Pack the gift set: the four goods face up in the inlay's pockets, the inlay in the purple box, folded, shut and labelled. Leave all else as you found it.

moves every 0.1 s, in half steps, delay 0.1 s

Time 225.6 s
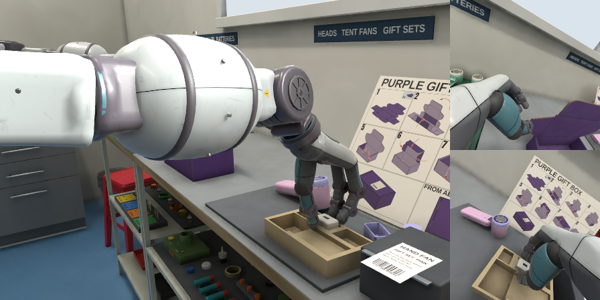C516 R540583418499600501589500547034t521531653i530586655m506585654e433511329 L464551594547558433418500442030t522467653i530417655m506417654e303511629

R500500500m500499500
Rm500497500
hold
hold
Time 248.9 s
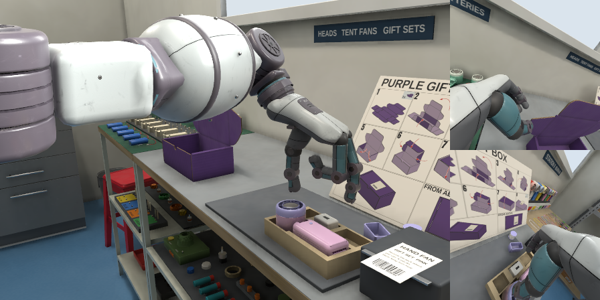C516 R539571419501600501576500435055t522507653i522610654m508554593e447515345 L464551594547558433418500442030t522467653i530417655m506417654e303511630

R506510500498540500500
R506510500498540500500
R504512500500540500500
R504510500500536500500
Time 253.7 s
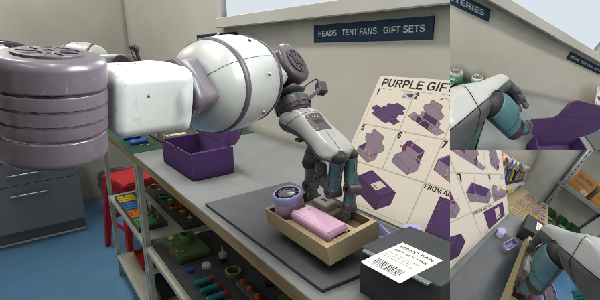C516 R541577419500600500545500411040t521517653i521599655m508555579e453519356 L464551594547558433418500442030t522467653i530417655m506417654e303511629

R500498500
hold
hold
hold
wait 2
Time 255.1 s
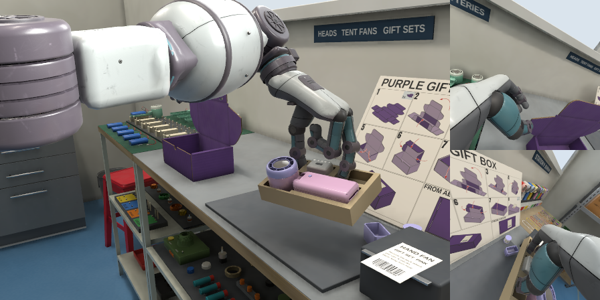C516 R538561423500600500577500436040t521517653i521599655m508555579e448511346 L464551594547558433418500442030t522467653i530417655m506417654e303511629

R470496525500460500500
R470496527500460500500
R470498527500458502500
R472498526502458502500
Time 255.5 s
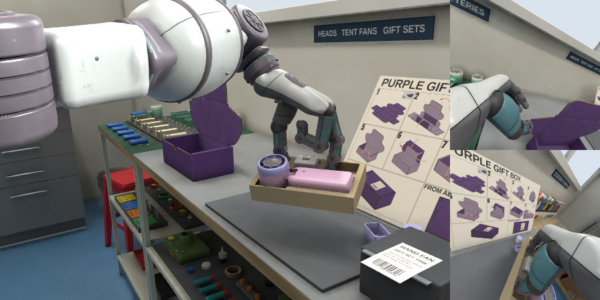C516 R533561427500600499590499457040t521517653i521599655m508555579e445511342 L464551594547558433418500442030t522467653i530417655m506417654e303511630

R472496526502460502500
R470496527500460500500
R470498527500460500500e482486477
R472498524500460500500
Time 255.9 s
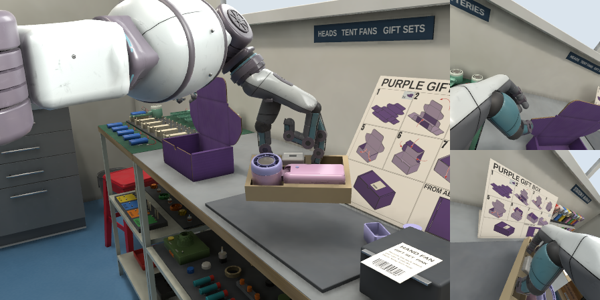C516 R526560433500600499599500488040t521517653i521599655m508555579e440509336 L464551594547558433418500442030t522467653i530417655m506417654e303511630

R472496524502458502500
R472496524500458502500
R472496526500460502500
R474498526500460500500
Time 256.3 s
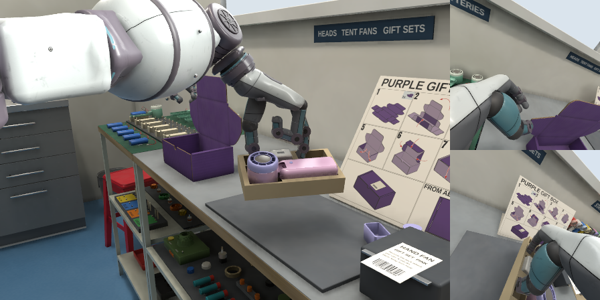C516 R521560439500600499599500516040t521517653i521599655m508555579e437508333 L464551594547558433418500442030t522467653i530417655m506417654e303511630

R476498524502458500500
R476496524502458502500
R476496524500460502500
R478496524500460500500
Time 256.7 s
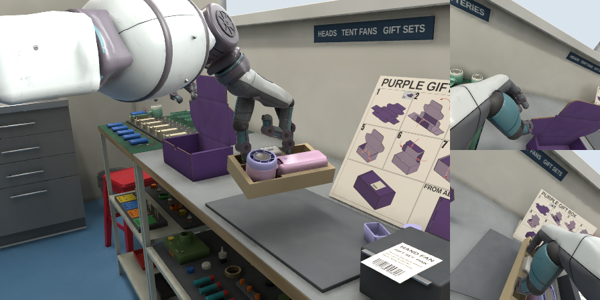C516 R517560443500600500591500541040t521517653i521599655m508555579e435507331 L464551594547558433418500442030t522467653i530417655m506417654e303511630

R478498524500460500500
R480496524500458502500
R478498524500458502500t502523497m500501500
R480498524500460500500e504496504
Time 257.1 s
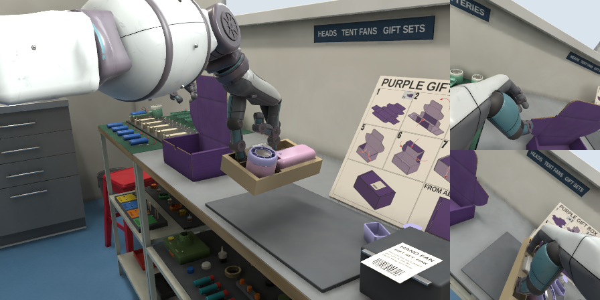C516 R512559448500600499576501565040t521517653i521599655m508555579e435507331 L464551594547558433418500442030t522467653i530417655m506417654e303511630

R480498524500460500500e506494505
R480496524500460500500
R480496524500458502500
R480496524500458502500
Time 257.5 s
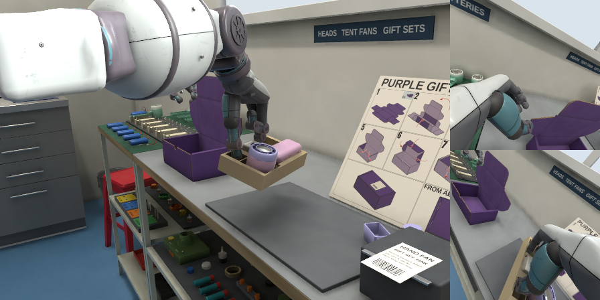C516 R508559453500600499552500586040t522517653i521599655m508556579e437507332 L464551594547558433418500442030t522467653i530417655m506417654e303511630

R480496524500460500500
R480498524500460500500
R480498524500460500500
R480498522500458500500
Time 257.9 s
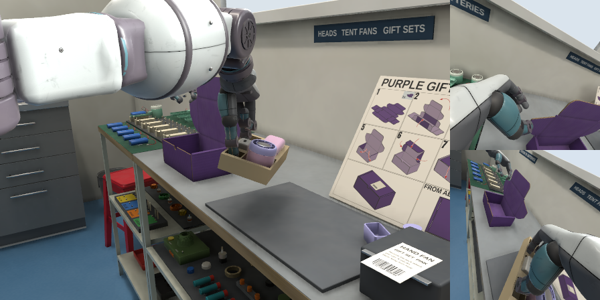C516 R504559458500600500526500597040t522517653i521599655m508556579e440509336 L464551594547558433418500442030t522467653i530417655m506417654e303511630

R480498522500458500500
R480496524500458500500
R480496524500460500500
R478496526500460500500
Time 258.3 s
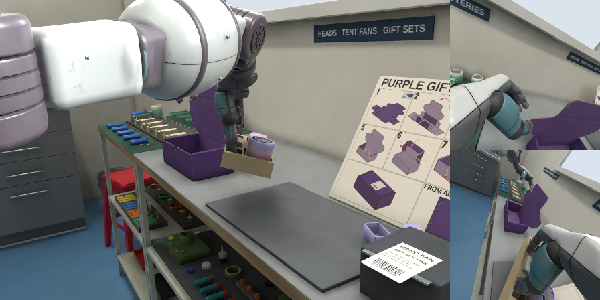C516 R500559463500600500497500600040t522517653i521599655m508556579e445511341 L464551594547558433418500442030t522467653i530417655m506417654e303511630

R478498528498462500500e525504534
R477498532500464500500
R475498538500468500500
R472500545500470500500
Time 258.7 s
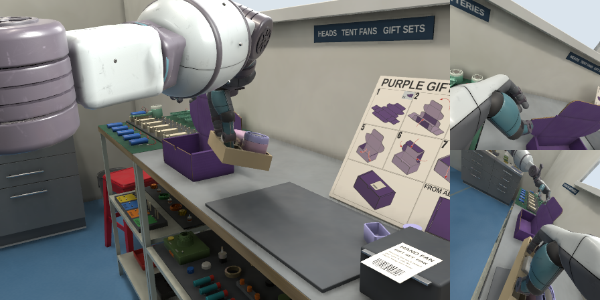C516 R495559469500600500472500596040t522517653i521599655m508556579e450513348 L464551594547558433418500442030t522467653i530417655m506417654e303511629

R470500553500474498500
R469500559500478498500
R465500567500482496500e526508546
R462500573502486496500e526504548
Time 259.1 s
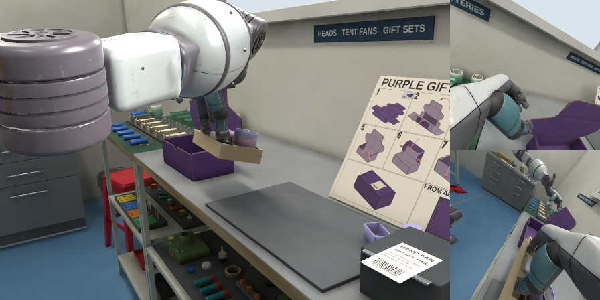C516 R489559481501600500457500590040t522517653i521599655m508556579e455516358 L464551594547558433418500442030t522467653i530417655m506417654e303511629

R460502580502490496500e527506554
R457502586504494496500e525512556
R456502594e525510562
R454504596504500496500e526508566
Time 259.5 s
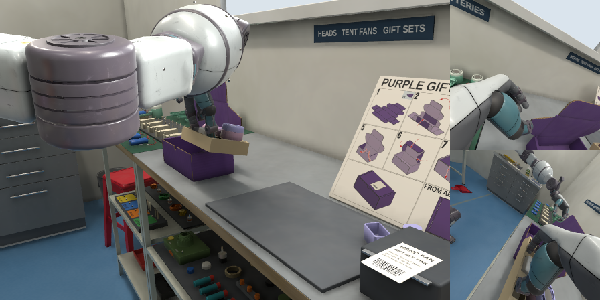C516 R482560495503600501452500588040t522517653i521599655m508556579e460517367 L464551594547558433418500442030t522467653i530417655m506417654e303511630

R454504598503500494500e524510568
R454504598503500494500e522510572
R456504596503500494500e520508573
R461506588505500494500e516508569
